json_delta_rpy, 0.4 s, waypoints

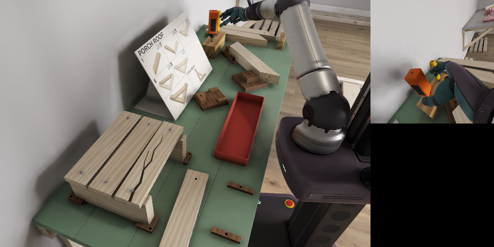R 301 -752 182, 81 -8 -59, -7 -100 4, 70, tips 15 5 125, 24 89 125, 6 89 126, -10 40 66, -21 39 59. Base. Camera 420 599 721, 3 -74 -67, -100 -5 0

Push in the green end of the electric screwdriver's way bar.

{"arm": {"position": {"x": -1.0, "y": 24.4, "z": -15.3}, "rotation": {"roll": 2.2, "pitch": 3.5, "yaw": -27.6}, "grip": 0.73, "thumb": {"thumb_x": 0.0, "thumb_y": -0.2, "thumb_z": 0.0}, "index": {"index_x": 0.0, "index_y": 0.2, "index_z": 0.0}, "middle": {"middle_x": 0.0, "middle_y": 0.2, "middle_z": 0.0}, "ring": {"ring_x": 0.0, "ring_y": -0.1, "ring_z": 0.0}, "little": {"little_x": 0.7, "little_y": 0.2, "little_z": -0.6}}}
